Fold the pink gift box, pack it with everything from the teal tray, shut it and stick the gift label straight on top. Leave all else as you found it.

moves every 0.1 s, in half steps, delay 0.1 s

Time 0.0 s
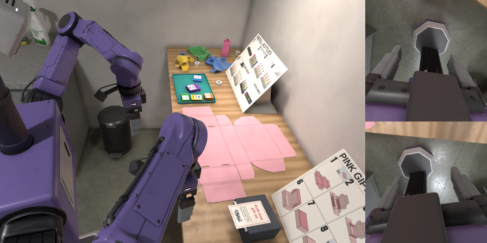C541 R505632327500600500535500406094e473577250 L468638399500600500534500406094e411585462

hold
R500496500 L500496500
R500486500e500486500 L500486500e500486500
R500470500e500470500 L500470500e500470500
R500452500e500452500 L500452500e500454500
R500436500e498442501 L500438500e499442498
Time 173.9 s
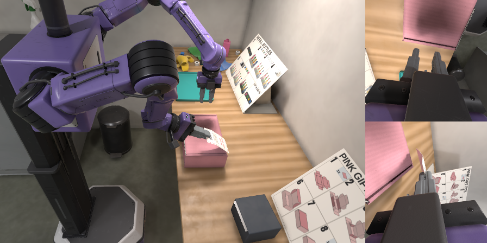C541 R535654406590542509542409505000e490560356 L536653459500600500400500494028e478559505

R453542608501504502500
R460564571 L500502494
R469570537 L505516459
R476564515 L511530417
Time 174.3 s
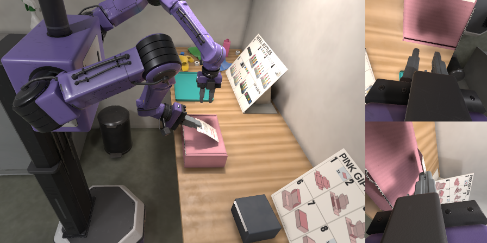C541 R527660425590542506542409503000e490565376 L536653459500600500400500494028e478559505

R483556504e509550526 L515544382
R487550498e509548516 L518550364
R487550498e509546513 L517552357
R489546499e504540517 L517550362
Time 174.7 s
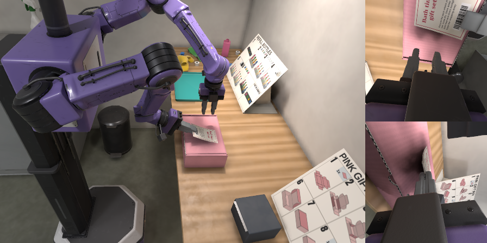C541 R524668426590542506542409503000e491572383 L538659443500600500400500494028e483563494

R492534499e503532513 L511538396
hold
R497508500
hold
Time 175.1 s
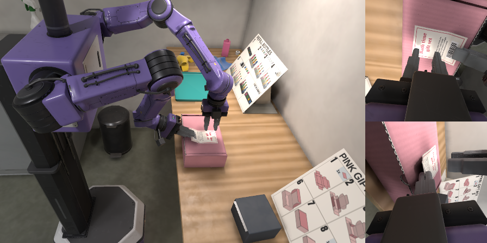C541 R523673426590542506542409503000e492577385 L540665428500600500400500494028e486571480

hold
hold
hold
hold
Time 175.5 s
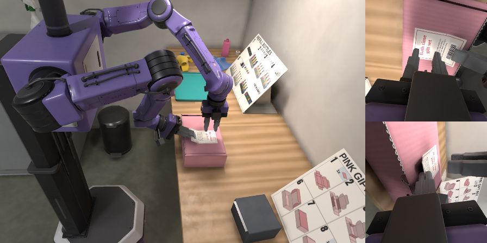C541 R523674426590542506542409503000e492578385 L540665427500600500400500494028e487572480

L500524500
L500548500
L499562498
L500562497
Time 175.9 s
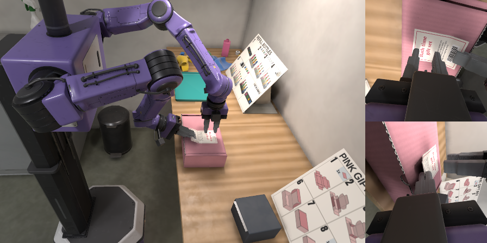C541 R523673426590542506542409503000e492578384 L540669427500600500400500493028e487573479

L499550498
L500538500500500500500
L498524501
R500498500499500498514
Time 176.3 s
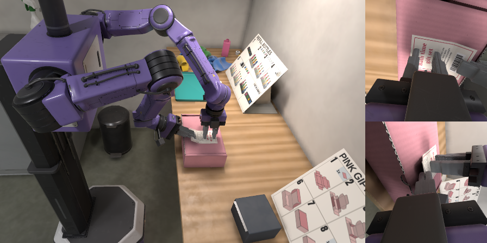C541 R523673426590542506542409503000e492578384 L540676427500600500400500494028e488578477

R500498500500502500510
R499494498
hold
R500496500
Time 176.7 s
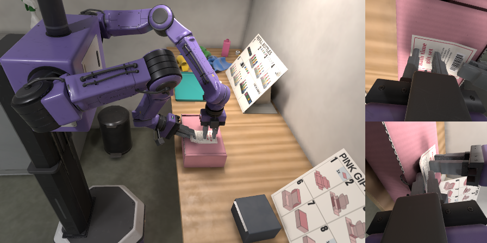C541 R523673426591542506542409503010e492578385 L540676427501600500400501494028e488578477

R483496499
R465494493498500501510 L500510500
R460486471498500507500 L497492500
R466480442498500513500 L490474501
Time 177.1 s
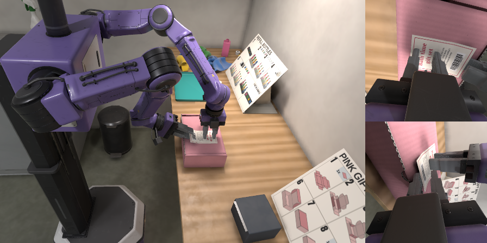C541 R521672426590542506542409502021e492577385 L540676427501600500400501494028e488578477

R485470408498500520500e508442404 L467468499e493464519
R495462383498500525500e504430363 L444472495
R500458371498500528500e494422332 L437496494
R501456365499500530500e473420318 L445518494
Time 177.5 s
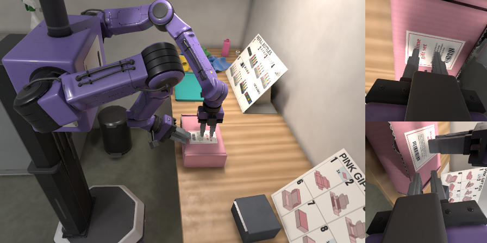C541 R518668413586551505551414504020e492569376 L536673427500600500400500493028e487574479

R502456364500500531500e451422313 L466532497
R503458371499500530500e432428319 L484536500
R501470405499500524500
R497482444 L497516500
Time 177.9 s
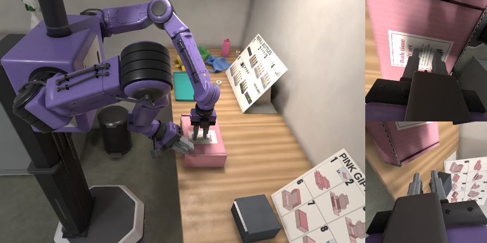C541 R518661393577564505563423505020e487557349 L530676426500600500400500493028e487572480

hold
hold
R504500499500502500500
hold
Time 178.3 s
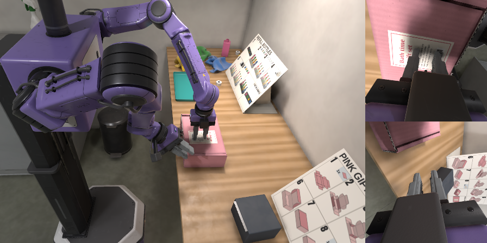C541 R518660388574567505567426505020e482554338 L530676426501600500400501493028e487572479

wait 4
R503502500
R504502499
hold
hold
hold
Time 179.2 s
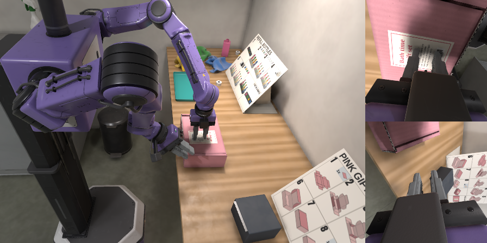C541 R518660388574567504567425504020e482554338 L530676426502600500400502493029e487572479

R513492494500500506540e486482496 L497486503
R522484486499500508540e471464496 L497460508500502503540
R533476480500500513540e459448498 L496438529500502500540
R533472477499500514521e453442503 L495422559499500496540
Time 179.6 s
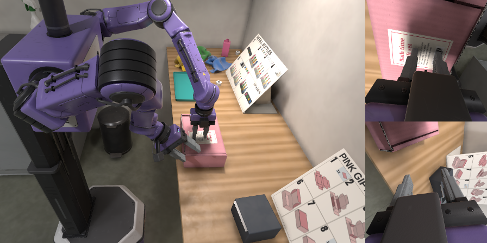C541 R520659387573569504568427504063e481552338 L530674427501600500400501494049e486572480

R533470477499500514500e454440510 L491424594501500492516
R533470474499500514500e455444518 L490430621501500489500
R536472475499500514500e456450519 L492434638501500489500
R536472475500500516500e458452525 L491438644501500489500
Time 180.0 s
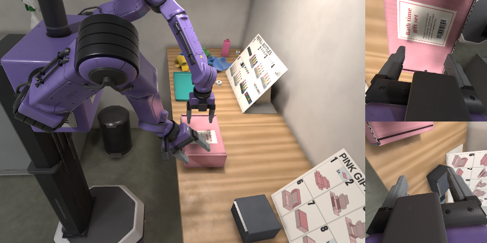C541 R525654383568573504573432505080e474544339 L529663440505600500400505494080e482561490

R536472475499500517500e459454535 L490438648501500489500
R536470475499500514500e463456542 L488438647501500486500
R536470475499500514500e464456557 L487438648501500486500
R533472474499500514500e466460568 L489442641501500486500
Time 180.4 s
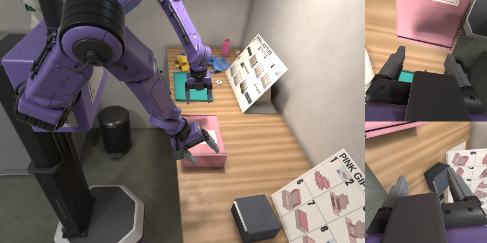C541 R530651379562579504579438505080e468537343 L528654461512599500401512494080e473552507

R526478481e475470560 L490458606
Re484482540 L495474565
hold
hold
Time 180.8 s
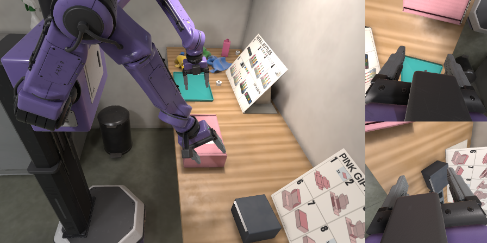C541 R534647377557582504582442506080e464532352 L526647477517599500402517494080e462548520

hold
L500500500
hold
hold
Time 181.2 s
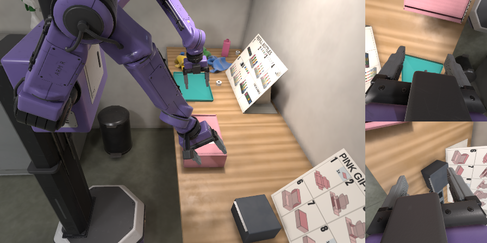C541 R534647376557582504582443505080e463531353 L527647477517599501402517494080e461548521

R497498503 L498500501
L498500501
hold
hold
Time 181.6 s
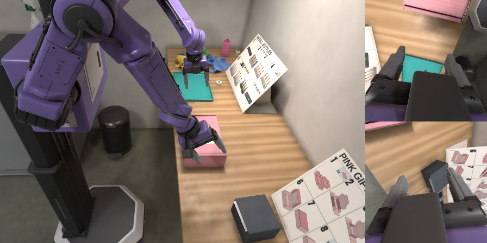C541 R534647377557582504582443506080e463531353 L526647478517599501402517494080e461548521

hold
R498500501
hold
hold
L500500500
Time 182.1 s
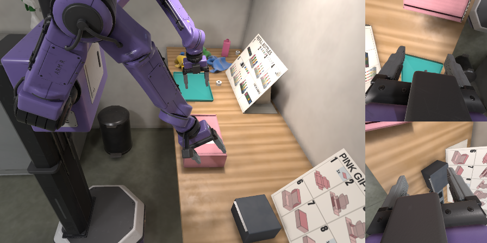C541 R534647377557582503582443506080e463531353 L526647478517599501402517494080e461548521

hold
hold
hold
hold
